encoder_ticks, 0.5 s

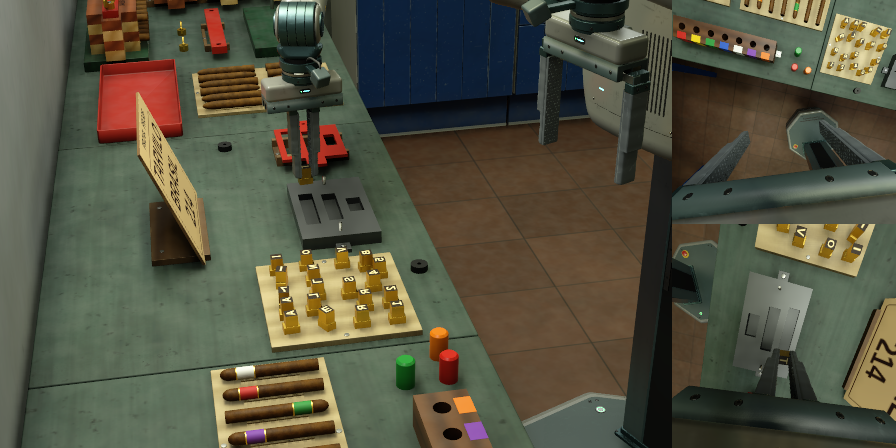R joints 101 61 -106 115 -88 81 -21, 532 -351 85, 0 0 -100, 96 -26 0, 17. L joints 120 51 -89 120 119 -101 72, 459 248 325, 0 0 -100, 0 -100 0, 128. Torso joints 703. Base. Camera 1361 1184 921, -44 -76 -48, -86 51 -3
3194,2742,841,3360,1043,2975,1805,17,3411,2627,1036,3411,3398,899,2867,128,703,0,0,2048

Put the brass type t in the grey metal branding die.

3171,2754,833,3357,1021,2956,1863,0,3411,2627,1036,3411,3398,899,2867,128,703,0,0,2048
